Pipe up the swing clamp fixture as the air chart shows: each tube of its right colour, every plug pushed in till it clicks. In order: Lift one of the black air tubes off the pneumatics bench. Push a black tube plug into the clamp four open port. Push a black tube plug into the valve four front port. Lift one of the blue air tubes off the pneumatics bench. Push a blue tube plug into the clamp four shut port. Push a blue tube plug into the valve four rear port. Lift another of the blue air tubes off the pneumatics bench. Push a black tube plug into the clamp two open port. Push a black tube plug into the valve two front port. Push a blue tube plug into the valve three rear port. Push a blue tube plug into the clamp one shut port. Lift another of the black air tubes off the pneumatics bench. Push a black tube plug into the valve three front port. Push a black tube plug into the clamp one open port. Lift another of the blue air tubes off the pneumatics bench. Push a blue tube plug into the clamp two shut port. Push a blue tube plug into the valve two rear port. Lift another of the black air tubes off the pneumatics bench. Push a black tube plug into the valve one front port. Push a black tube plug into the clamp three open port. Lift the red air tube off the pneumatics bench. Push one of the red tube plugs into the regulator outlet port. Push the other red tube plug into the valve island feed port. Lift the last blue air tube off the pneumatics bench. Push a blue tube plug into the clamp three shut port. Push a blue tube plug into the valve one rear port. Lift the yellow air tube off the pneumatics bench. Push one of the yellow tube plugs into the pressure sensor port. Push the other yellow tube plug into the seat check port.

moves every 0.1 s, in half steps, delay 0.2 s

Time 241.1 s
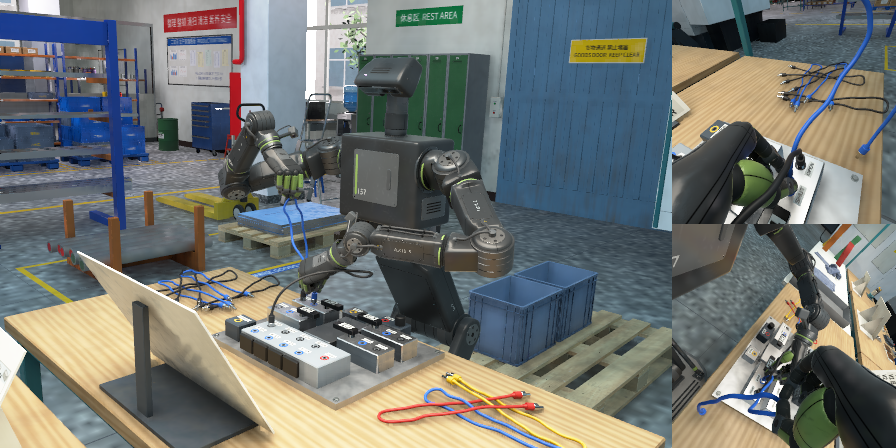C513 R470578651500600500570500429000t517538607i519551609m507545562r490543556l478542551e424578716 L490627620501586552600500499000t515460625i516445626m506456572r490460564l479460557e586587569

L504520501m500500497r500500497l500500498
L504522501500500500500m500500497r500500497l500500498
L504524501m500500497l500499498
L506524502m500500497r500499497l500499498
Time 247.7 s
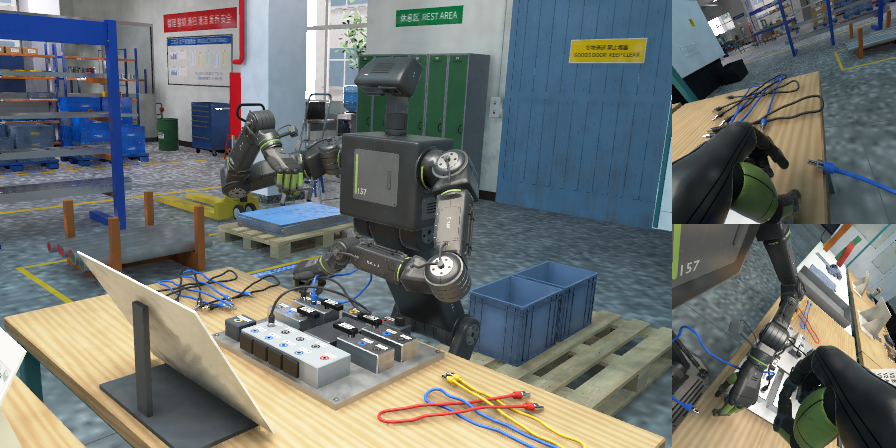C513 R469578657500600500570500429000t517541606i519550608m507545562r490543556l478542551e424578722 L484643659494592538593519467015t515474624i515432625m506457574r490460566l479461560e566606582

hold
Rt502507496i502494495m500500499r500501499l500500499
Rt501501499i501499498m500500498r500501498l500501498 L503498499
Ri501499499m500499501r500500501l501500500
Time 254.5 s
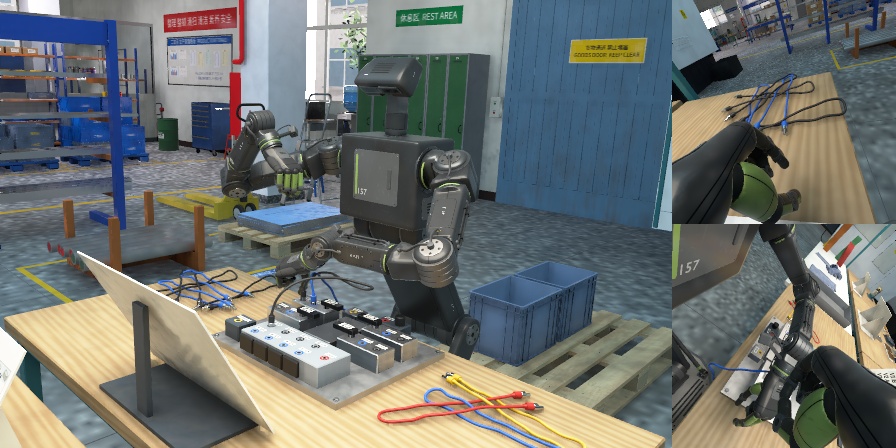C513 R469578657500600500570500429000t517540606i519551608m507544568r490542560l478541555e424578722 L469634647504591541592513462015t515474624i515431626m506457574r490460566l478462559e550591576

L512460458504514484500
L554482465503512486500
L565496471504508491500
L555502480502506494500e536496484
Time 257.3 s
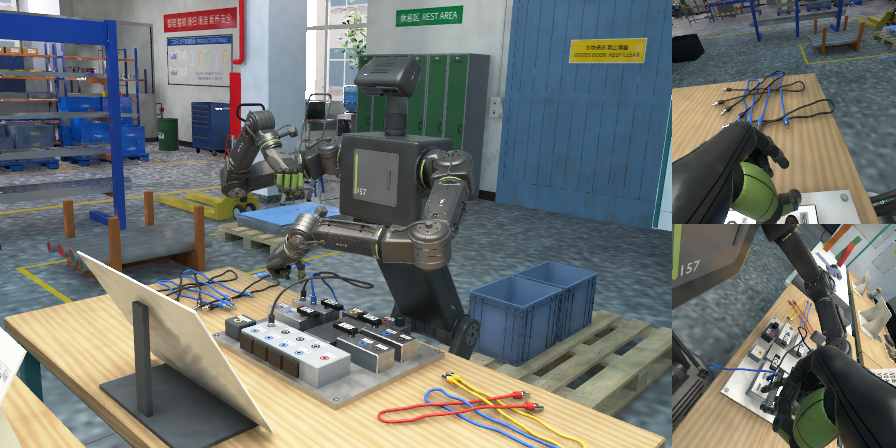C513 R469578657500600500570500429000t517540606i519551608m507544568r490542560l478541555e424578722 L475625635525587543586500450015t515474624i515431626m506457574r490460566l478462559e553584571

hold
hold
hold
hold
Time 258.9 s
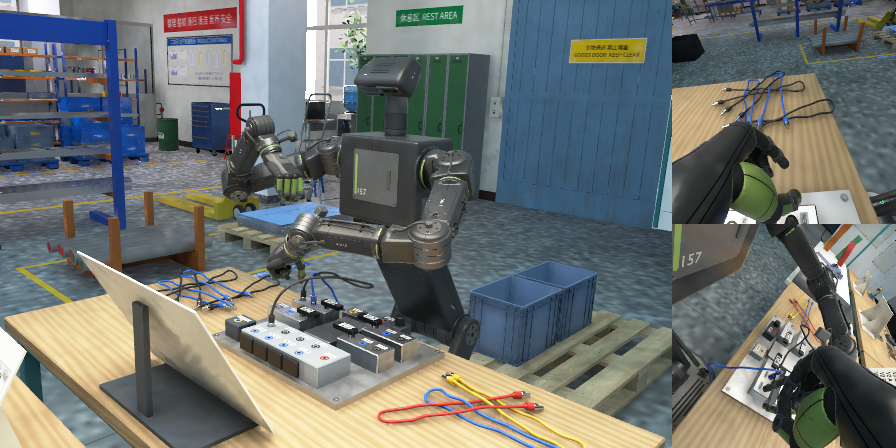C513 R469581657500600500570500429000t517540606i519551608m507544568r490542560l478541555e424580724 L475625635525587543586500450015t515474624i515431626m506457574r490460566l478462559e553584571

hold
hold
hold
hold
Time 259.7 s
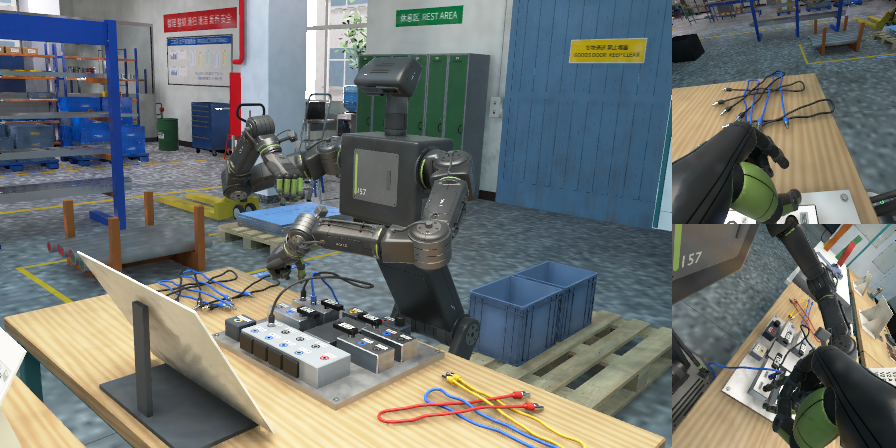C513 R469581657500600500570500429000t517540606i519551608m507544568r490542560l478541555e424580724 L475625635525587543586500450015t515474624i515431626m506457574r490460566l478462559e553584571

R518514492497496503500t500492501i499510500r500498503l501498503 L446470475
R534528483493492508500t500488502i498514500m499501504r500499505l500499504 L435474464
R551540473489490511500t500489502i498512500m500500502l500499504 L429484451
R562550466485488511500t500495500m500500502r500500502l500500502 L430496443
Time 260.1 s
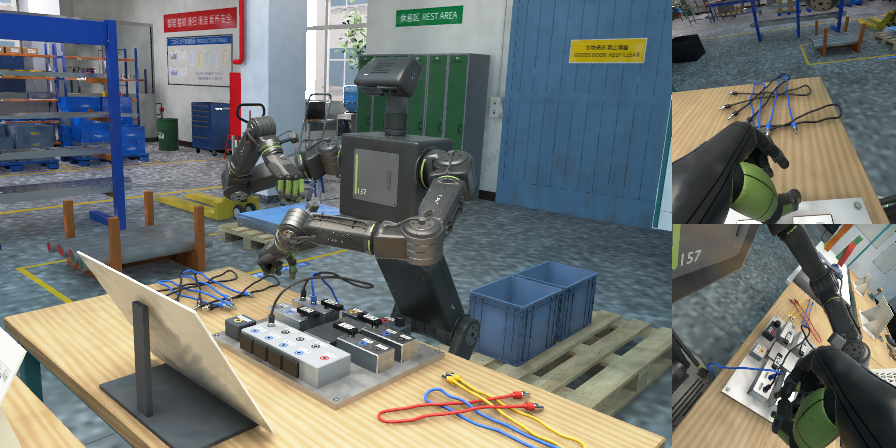C513 R471583656498600498572500430001t517535606i519558608m506544570r490540563l479539557e425582722 L466620631525586543586500450015t515474624i515431626m506457574r490460566l478462559e544582574

R570556463482486512500m500500502r500500501 L436506443497500501500
R573562460482486514500 L443512448e444486534
R571566461482486514500i500499500m500500502 L455514457e449486532
R562566462482486512500i500499500 L465510467
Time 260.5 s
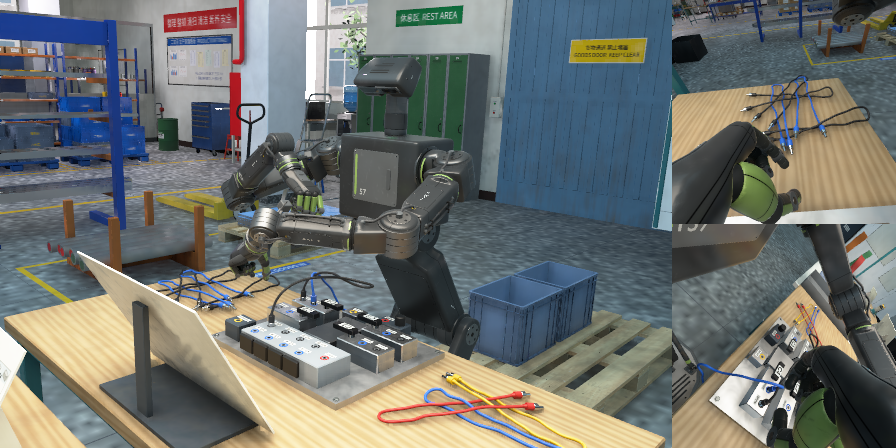C513 R484595647490599487578500437013t517528607i517567608m506544573r490540566l478539559e429590711 L451620619526586543586500449015t515474624i515431626m506457574r490460566l478462559e532580581

R545564468483488511500 L483506483
R527562474484490507500
R512554481490494505500
R501540487
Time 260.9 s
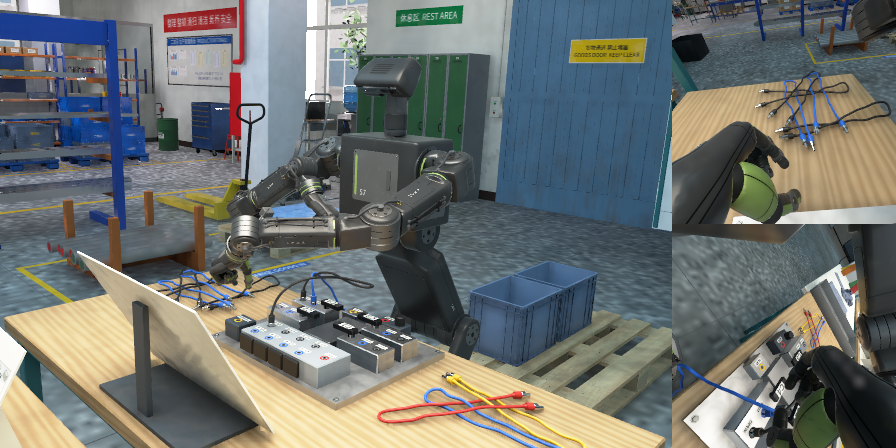C513 R495610639483595475584501445013t517528606i517567608m506544574r490540566l478539559e435601708 L444622613525587543586500449015t515474624i515431626m506457574r490460566l478462559e526578585

R498522495
hold
hold
hold
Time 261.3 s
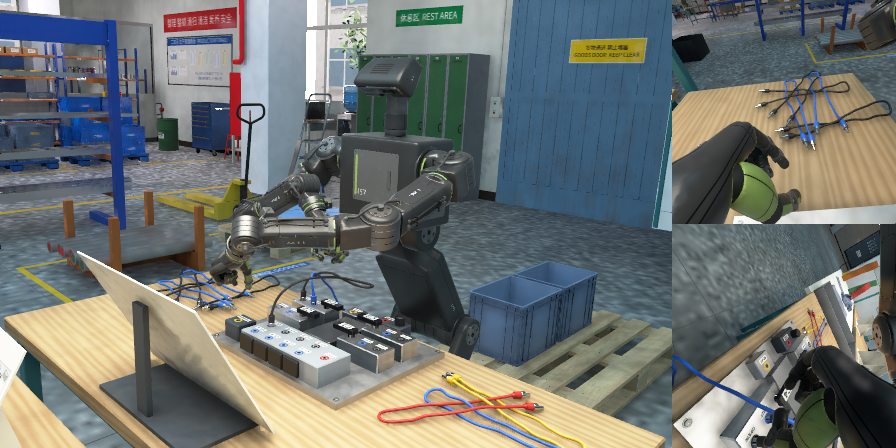C513 R495617636482594471584500446013t517528607i517567608m506544574r490540566l478539559e437604711 L444622613525587543586500449015t515474624i515431626m506457574r490460566l478462559e527578585

hold
R503498499
R503496499
R503496499
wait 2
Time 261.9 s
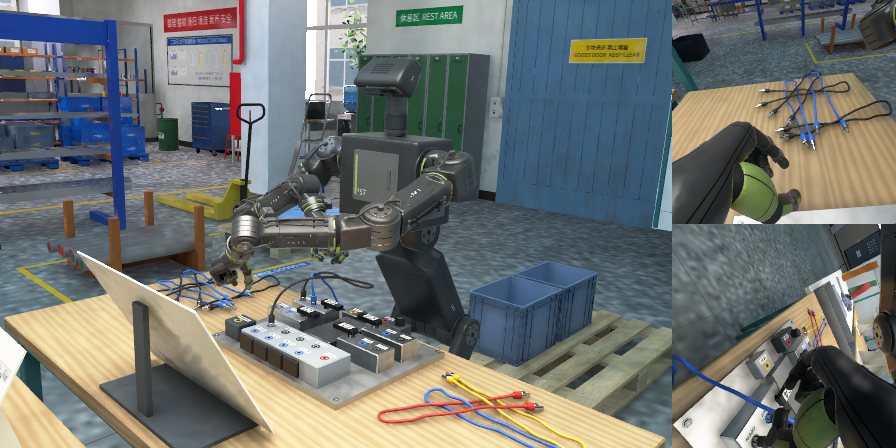C513 R495617636482594471584500446013t517528607i517567608m506544574r490540566l478539559e437603710 L444622613525587543586500449015t515474624i515431626m506457574r490460566l478462559e527578585

R494514500
R488532498
R487540495
R488538491
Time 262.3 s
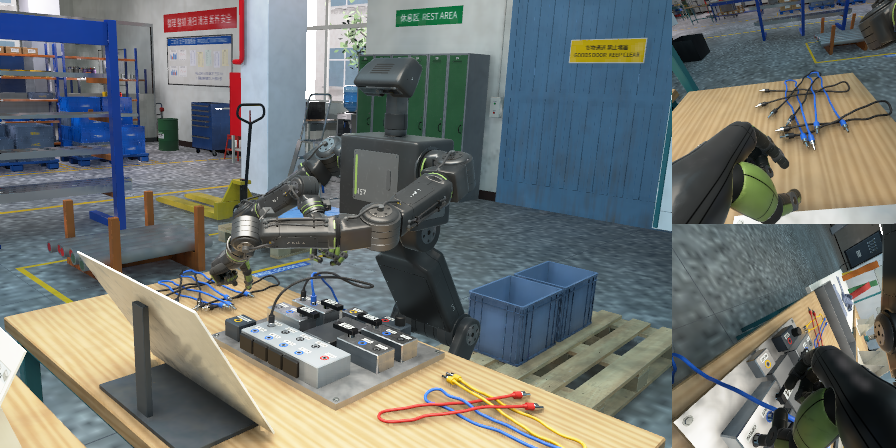C513 R493621636482594471584500447013t517528607i517567608m506544574r490540566l478539559e437604713 L444622613525587543586500449015t515474624i515431626m506457574r490460566l478462559e527578585

R493532491
R498524493
R499512497
hold
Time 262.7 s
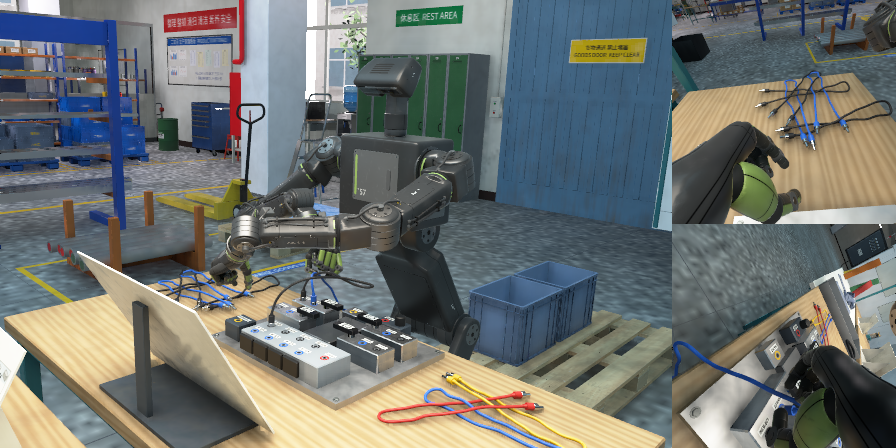C513 R491628634482594471584500447013t517528607i517567608m506544574r490540566l478539559e438606717 L444622613525587543586500449015t515474624i515431626m506457574r490460566l478462559e527578585

R502498501
Rt500505500i500496500
hold
Ri500496500
Ri500496500
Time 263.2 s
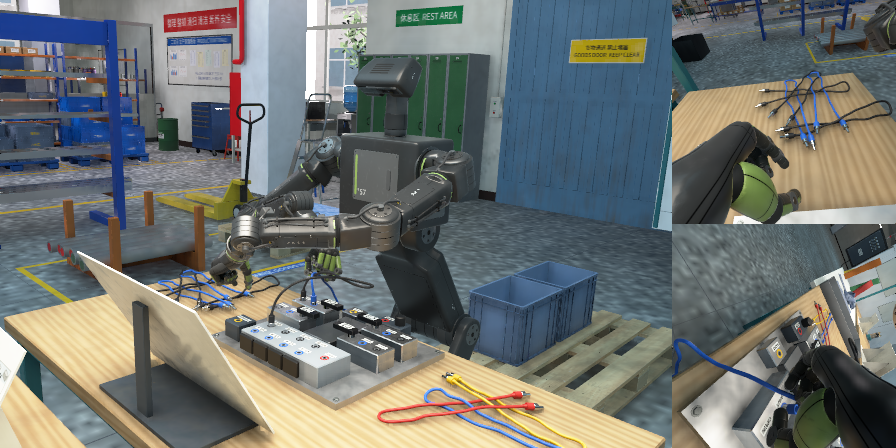C513 R491629634482594471585500447010t517530607i517565608m506544574r490540566l478539559e438606717 L444622613525587543586500449015t515474624i515431626m506457574r490460566l478462559e527578585

Rt500501500i500495500
Rt500501500i501495500
Rt500502500i501494500
Rt500503500i501494500
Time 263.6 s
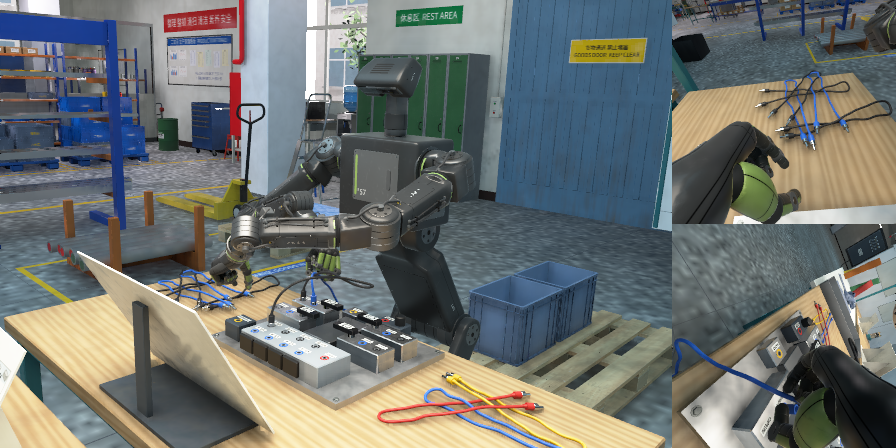C513 R491629634482594471584500447004t517533607i518560608m506544574r490540566l478539559e438606717 L444622613525587543586500449015t515474624i515431626m506457574r490460566l478462559e527578585

Rt500503500i500494500
Rt500503500i500494499
Rt500503499i501494498
Rt500504499
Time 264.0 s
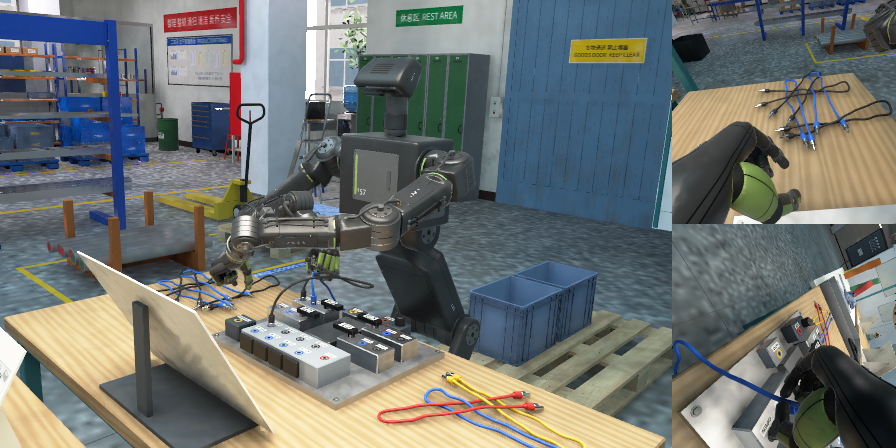C513 R491629634482594471584500447000t517536607i519553609m506544574r490540566l478539559e438606717 L444622613525587543586500449015t515474624i515431626m506457574r490460566l478462559e527578585

Rt500502499i500498499
Rt500503498i500496497
Rt500506497i501494496m500500497r500500498l501500498
Rt501507496i502492495r500500497
Rt501507496m500500497r500500497l501500497
Rm500500497r500500497
Rm500500497r500500497l501500497
Rm500500497r500500497
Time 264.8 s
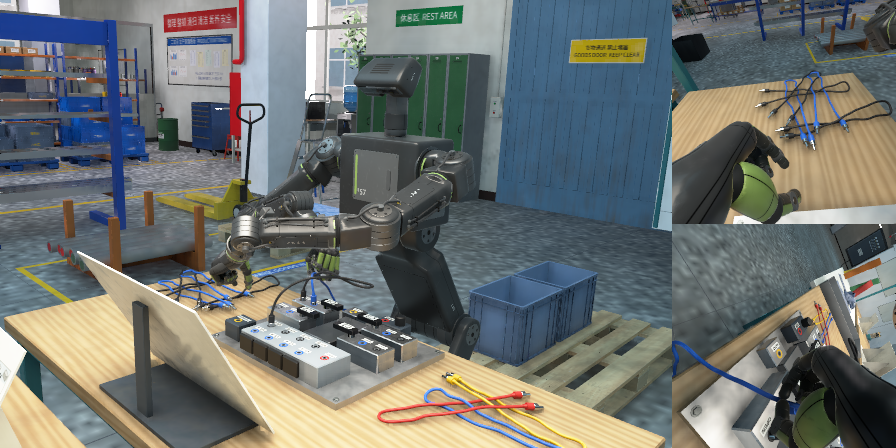C513 R491629634482594471585500447000t518537607i521552608m506544570r490540562l479539556e438606717 L444622613525587543586500449015t515474624i515431626m506457574r490460566l478462559e527578585

Rm500500497r500500497l500500498
Rl500500498
Rt500503497i499497497m500500501r500501500l500501500
Rt499496500i498506499m500499505r500500502l500500503
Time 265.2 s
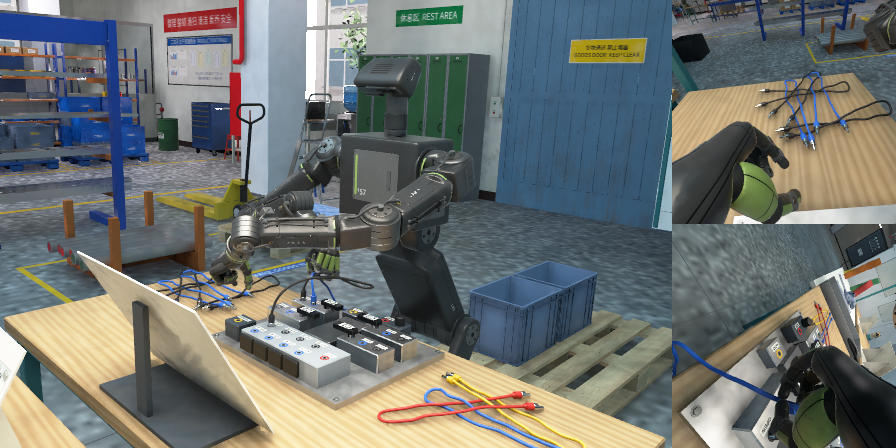C513 R491629634482594471585500447000t518537607i521552608m506544566r490540559l479539553e438606717 L444622613525587543586500449015t515474624i515431626m506457574r490460566l478462559e527578585

Rt499492501i497513500m500500506r500501505
Rt499491502i497513500m500500506
Rt500495500r500500504l500500502
Ri499503500
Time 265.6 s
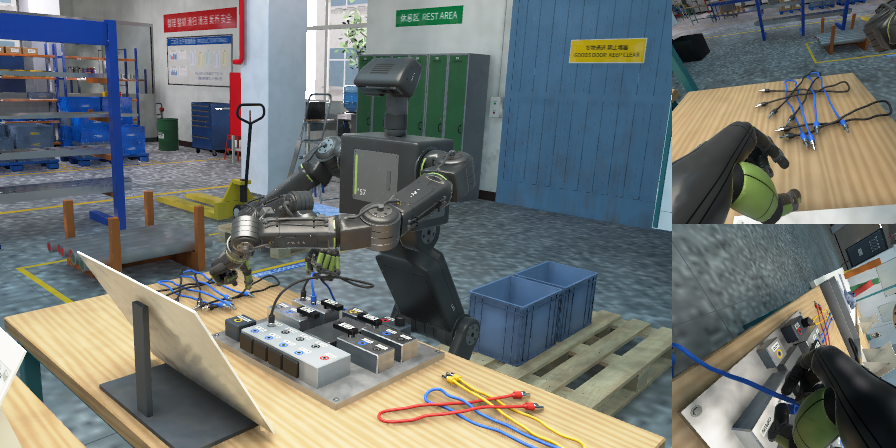C513 R491629634482594471585500447009t517530607i518563608m506544573r490541563l479539556e438606717 L444622613525587543586500449015t515474624i515431626m506457574r490460566l478462559e527578585

Rt500500499l500500502
R503500499r500500501l500500502
R501510496
R500518496
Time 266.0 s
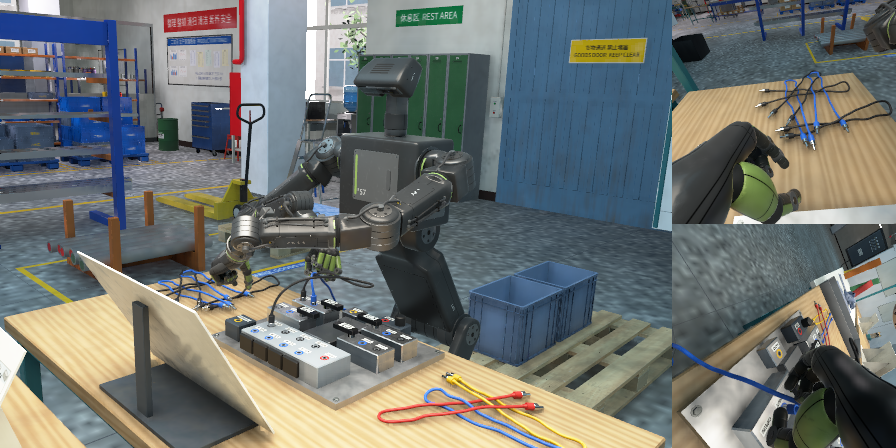C513 R491629634482594471584500446012t517528606i517566608m506544574r491540566l478539559e438606717 L444622613525587543586500449015t515474624i515431626m506457574r490460566l478462559e527578585

R499512497
hold
Rr499500500
Rt500505500i501495500
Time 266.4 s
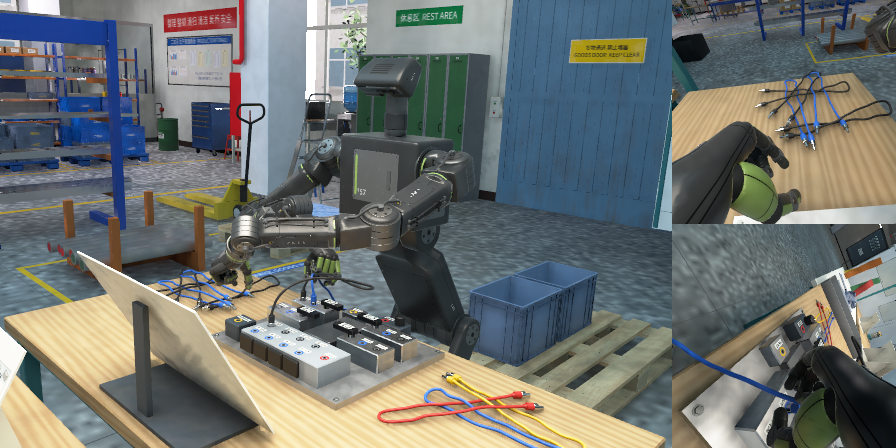C513 R490631633482594471585500447012t517528606i517566608m506544574r491540566l478539559e439607718 L444622613525587543586500449015t515474624i515431626m506457574r490460566l478462559e527578585

hold
Ri501495500
Ri500495500
Rt500501500i500495500
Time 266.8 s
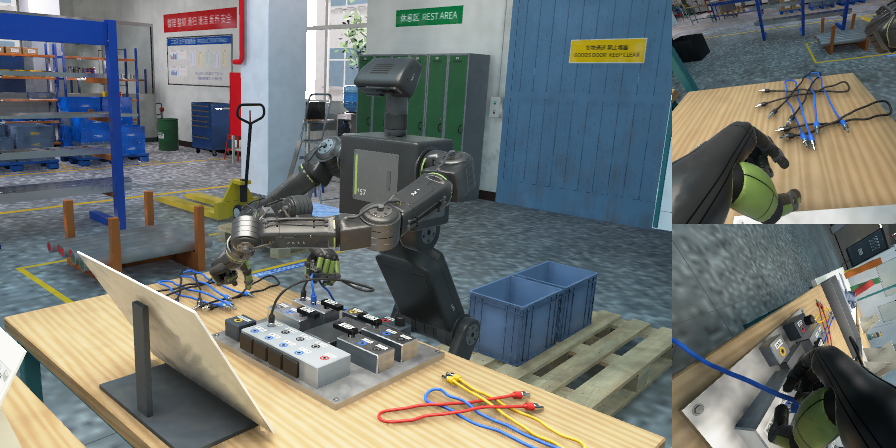C513 R490631633482594471585500447005t517533606i518562608m506544574r490540566l478539559e439607718 L444622613525587543586500449015t515474624i515431626m506457574r490460566l478462559e527578585

Rt500502500i500495500
Rt500503500i501494500
Rt500503500i501494499
Rt500503500i501494499
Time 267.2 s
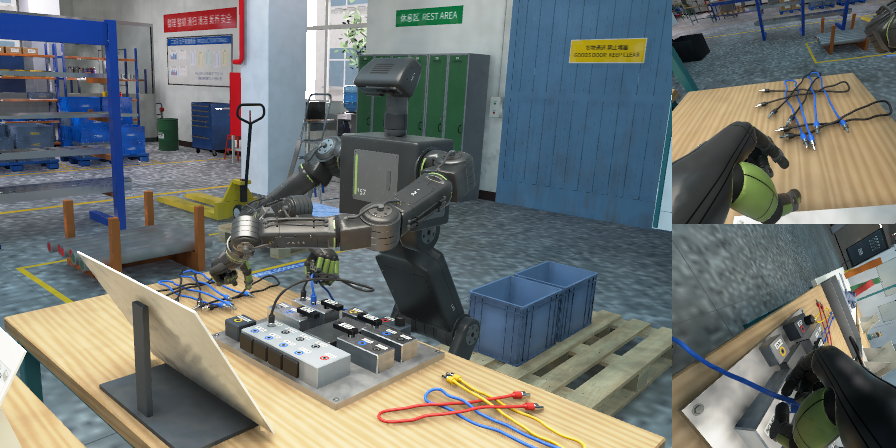C513 R490631633482594471585500447000t517535607i519555609m506544574r490540566l478539559e439607718 L444622613525587543586500449015t515474624i515431626m506457574r490460566l478462559e527578585

Rt500503499i501494498
Rt500504499
Rt500500499i500497498
Rt500503498i501495497m500500499r500500499l501500499
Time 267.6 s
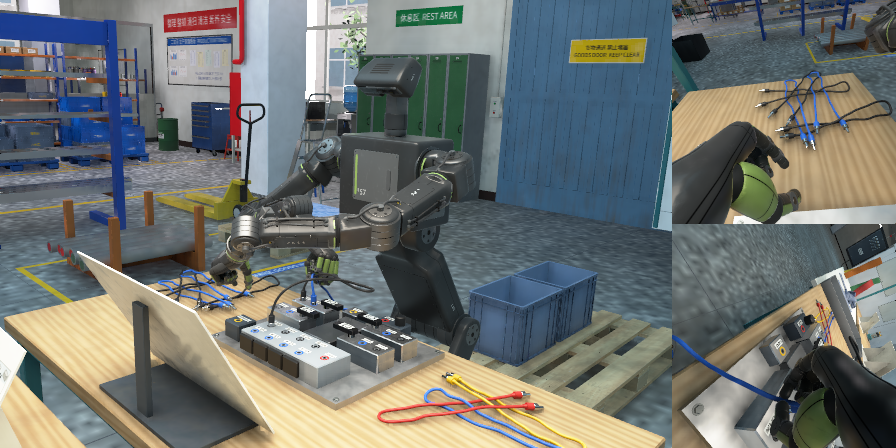C513 R490631633482594471584500447000t518536607i519553609m506544574r490540566l478539559e439607718 L444622613525587543586500449015t515474624i515431626m506457574r490460566l478462559e527578585

Rt500506496i501493495m500500497r500500497l501500497
Rt501508496i502492495
Rm500500497r500500497l501500497
Rt500507497m500500497r500500497
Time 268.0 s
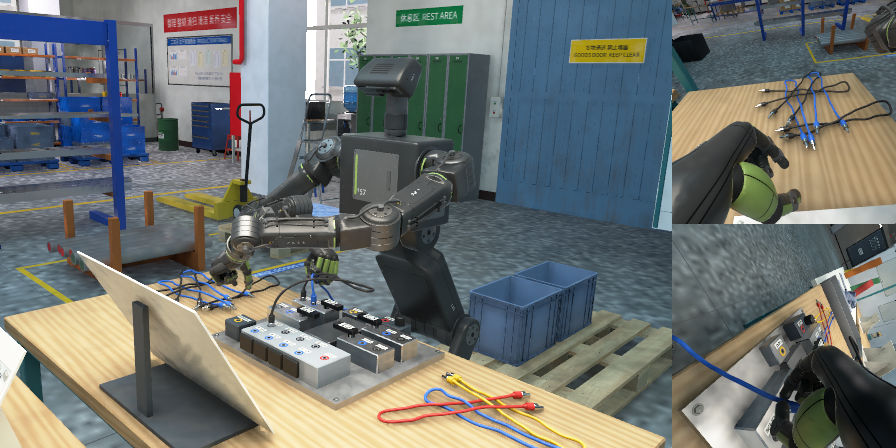C513 R490631633482594471585500447000t518536606i520552608m506544572r490540563l479539557e439607718 L444622613525587543586500449015t515474624i515431626m506457574r490460566l478462559e527578585

Rm500500497l501501498
Rm500500497r500500497l500500498
Rm500500497l500500498
Rm500500497r500501497l500500498
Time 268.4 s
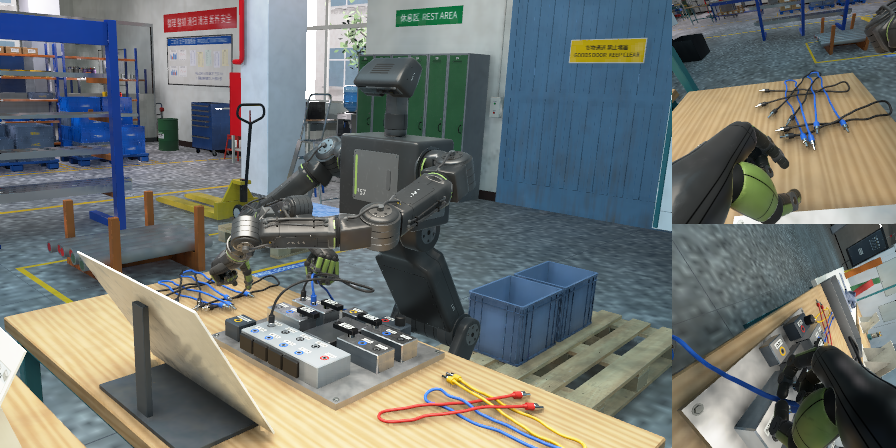C513 R490631633482594471585500447000t519536607i523551608m506544568r490540560l479540554e439607718 L444622613525587543586500449015t515474624i515431626m506457574r490460566l478462559e527578585

Rm500500497l500501498
Rm500500497r500501498
Rm500501498r500501499l500501499
Rr500501499l500501499
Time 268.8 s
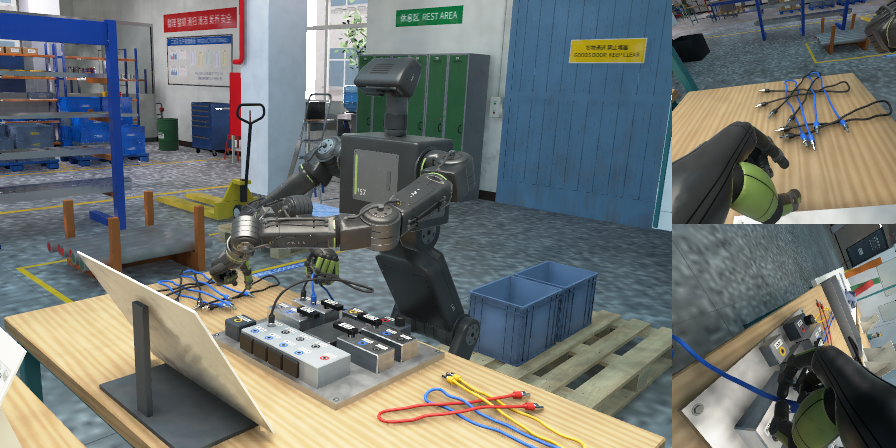C513 R490631633482594471585500447000t519536607i523551608m506544564r490541557l478540552e439607718 L444622613525587543586500449015t515474624i515431626m506457574r490460566l478462559e527578585

Rm500501499r500501499l500501499
Rr500501499
Rr500502499
hold
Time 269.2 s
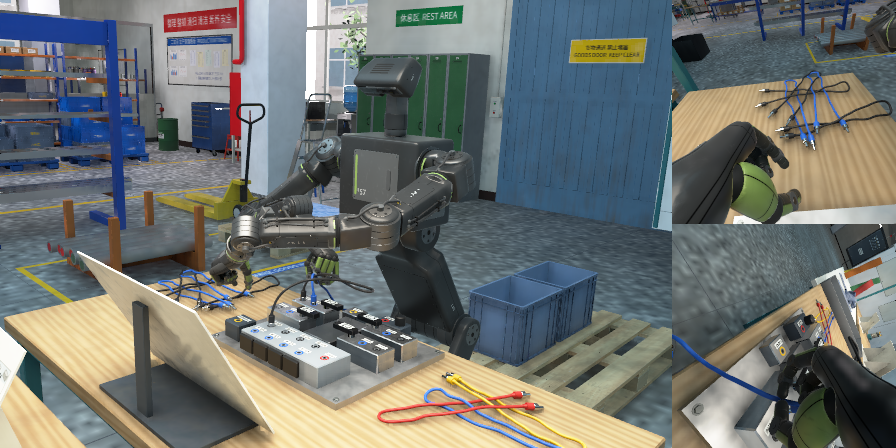C513 R490631633482594471585500447000t519536607i523551608m506545563r490542556l478542551e439607718 L444622613525587543586500449015t515474624i515431626m506457574r490460566l478462559e527578585

hold
hold
hold
hold
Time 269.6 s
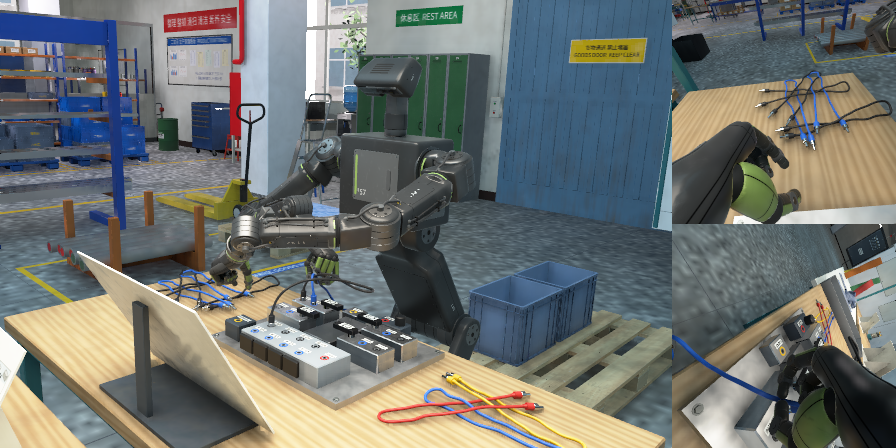C513 R490631633482594471585500447000t519536607i523551608m506545563r490543556l478542551e439607718 L444622613525587543586500449015t515474624i515431626m506457574r490460566l478462559e527578585

hold
hold
hold
hold
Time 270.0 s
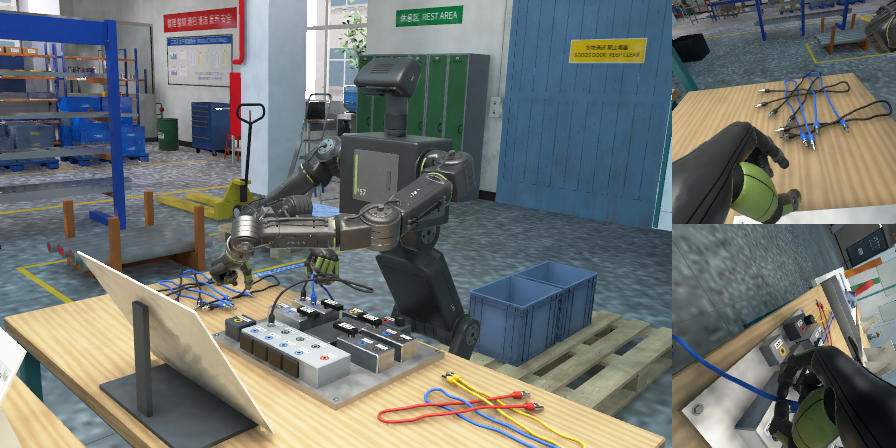C513 R490631633482594471585500447000t519536607i523551608m506545563r490543556l478542551e439607718 L444622613525587543586500449015t515474624i515431626m506457574r490460566l478462559e527578585

hold
hold
hold
hold
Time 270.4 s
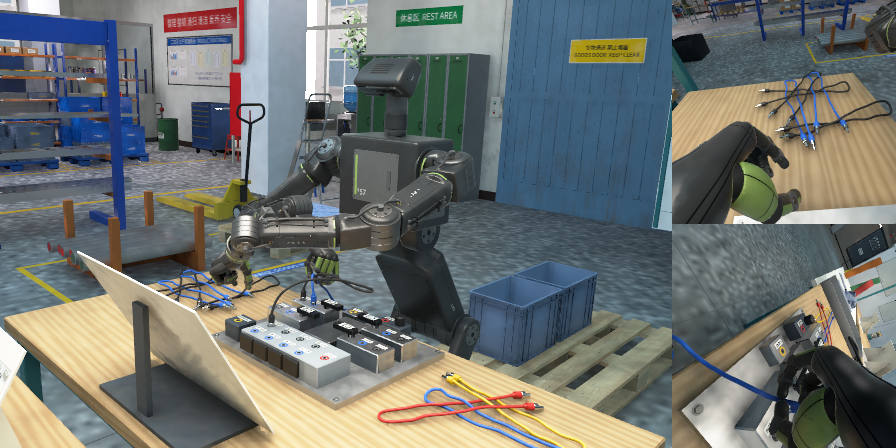C513 R490631633482594471585500447000t519536607i523551608m506545563r490543556l478542551e439607718 L444622613525587543586500449015t515474624i515431626m506457574r490460566l478462559e527578585

hold
hold
hold
hold
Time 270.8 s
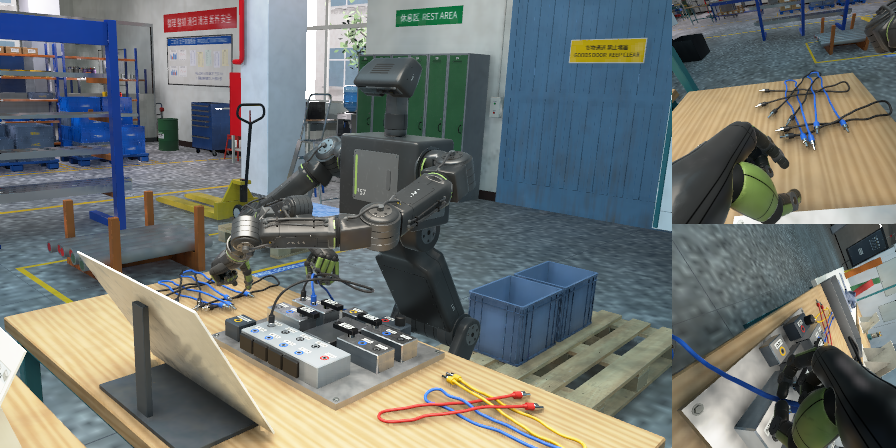C513 R490631633482594471585500447000t519536607i523551608m506545563r490543556l478542551e439607718 L444622613525587543586500449015t515474624i515431626m506457574r490460566l478462559e527578585

hold
hold
hold
hold
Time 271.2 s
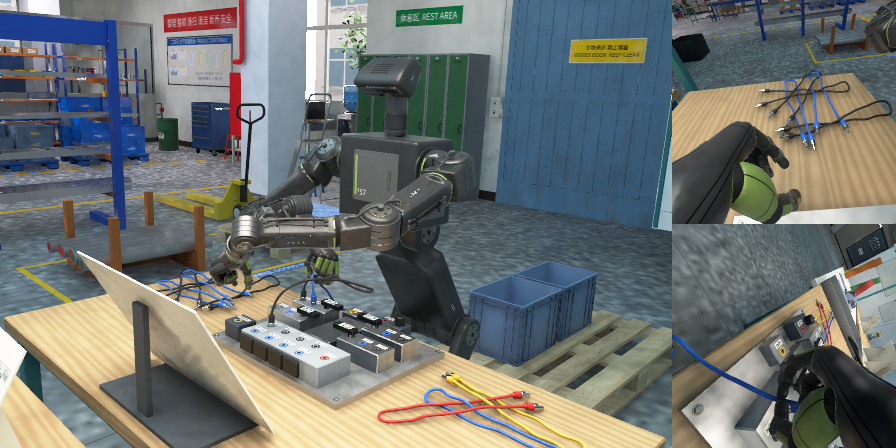C513 R490631633482594471585500447000t519536607i523551608m506545563r490543556l478542551e439607718 L444622613525587543586500449015t515474624i515431626m506457574r490460566l478462559e527578585

hold
hold
hold
hold
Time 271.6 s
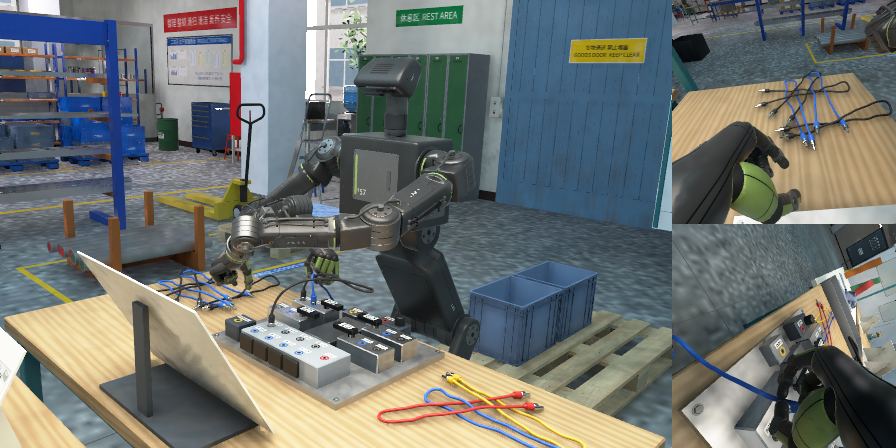C513 R490631633482594471585500447000t519536607i523551608m506545563r490543556l478542551e439607718 L444622613525587543586500449015t515474624i515431626m506457574r490460566l478462559e527578585

hold
hold
hold
hold
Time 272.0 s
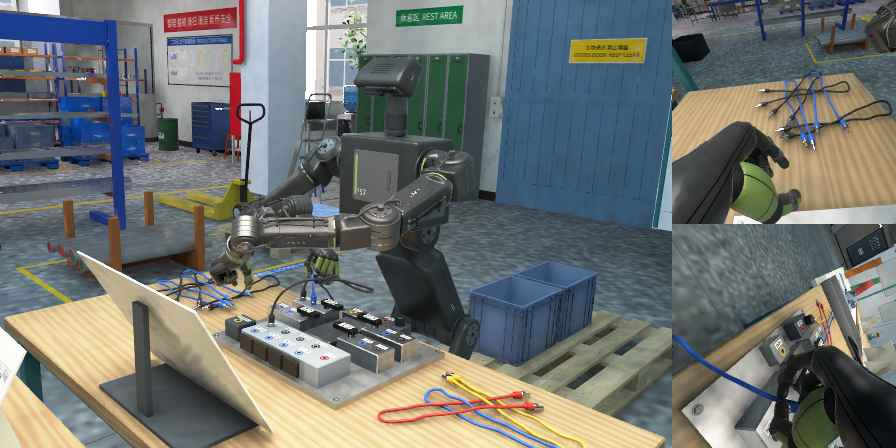C513 R490631633482594471585500447000t519536607i523551608m506545563r490543556l478542551e439607718 L444622613525587543586500449015t515474624i515431626m506457574r490460566l478462559e527578585

hold
hold
hold
hold
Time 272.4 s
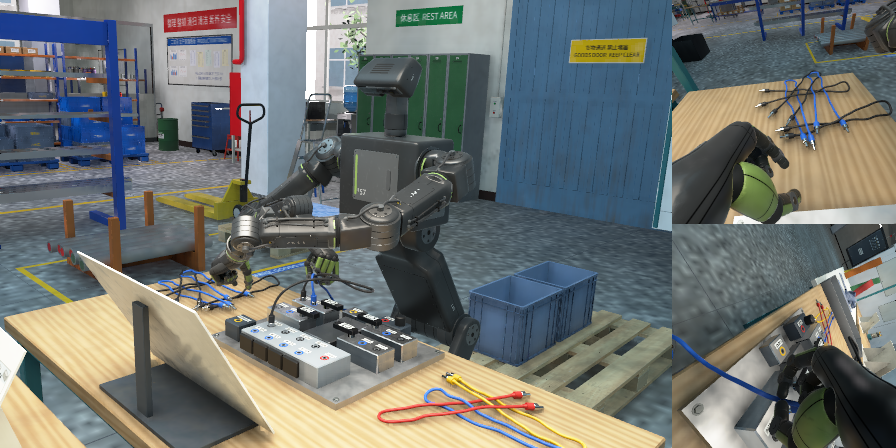C513 R490631633482594471585500447000t519536607i523551608m506545563r490543556l478542551e439607718 L444622613525587543586500449015t515474624i515431626m506457574r490460566l478462559e527578585

hold
hold
hold
hold
